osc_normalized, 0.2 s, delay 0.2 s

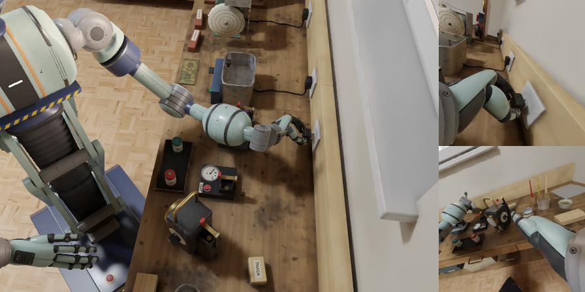R 400 -91 1036, -41 63 -66, 89 44 -12, 28, tips 55 104 74, 26 141 101, 4 153 102, -18 145 98. L 518 670 941, 50 58 -64, 76 -65 1, 29, tips 16 -26 124, 23 -71 125, 6 -69 124, -10 -44 55. Camera 895 -25 1918, -43 38 -82, 63 78 3

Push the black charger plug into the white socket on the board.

[0.000, 0.000, 0.000, 0.000, 0.000, 0.000, 0.42, 0.000, 0.000, 0.000, 0.000, 0.000, 0.000, 0.000, 0.000, 0.000, 0.000, 0.000, 0.000, 0.000, 0.000, 0.000, 0.000, 0.000, 0.000, 0.72, 0.000, -0.047, -0.025, -0.001, 0.025, -0.006, -0.001, 0.020, -0.006, 0.000, 0.007, 0.007]
